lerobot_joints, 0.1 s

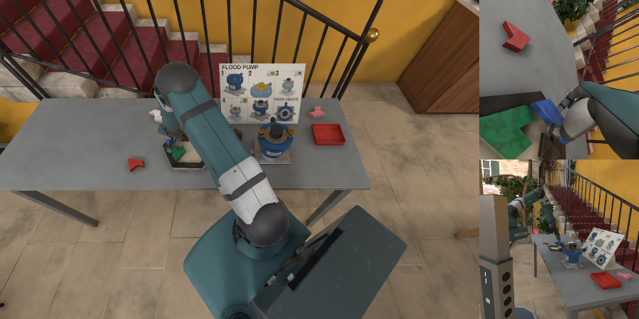R joints 4 54 99 -17 -30, 679 -49 68, 14 -31 -94, 94 33 3, 14, tips 15 28 124, 15 70 125, 6 45 63. Torso joints 715. Base. Head -41 57. Camera -7 127 853, 40 -36 -84, -66 -75 0
{"j1.pos": 4.2, "j2.pos": 54.3, "j3.pos": 99.2, "j4.pos": -16.5, "j5.pos": -29.9, "grip.pos": 15, "thumb_x.pos": 14.8, "thumb_y.pos": 28.4, "thumb_z.pos": 123.8, "index_x.pos": 14.9, "index_y.pos": 70.0, "index_z.pos": 125.2, "middle_x.pos": 6.3, "middle_y.pos": 45.2, "middle_z.pos": 62.6, "t1.pos": 715.4, "forward.pos": 0.0, "left.pos": 0.0, "turn_left.pos": 0.0, "pan.pos": -41.5, "tilt.pos": 57.3}

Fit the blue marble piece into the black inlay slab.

{"j1.pos": 4.3, "j2.pos": 55.1, "j3.pos": 98.4, "j4.pos": -15.9, "j5.pos": -29.3, "grip.pos": 0, "thumb_x.pos": 16.2, "thumb_y.pos": 41.4, "thumb_z.pos": 121.1, "index_x.pos": 16.4, "index_y.pos": 57.3, "index_z.pos": 122.3, "middle_x.pos": 6.3, "middle_y.pos": 45.3, "middle_z.pos": 62.6, "t1.pos": 715.4, "forward.pos": 0.1, "left.pos": 0.0, "turn_left.pos": 0.0, "pan.pos": -41.3, "tilt.pos": 57.4}
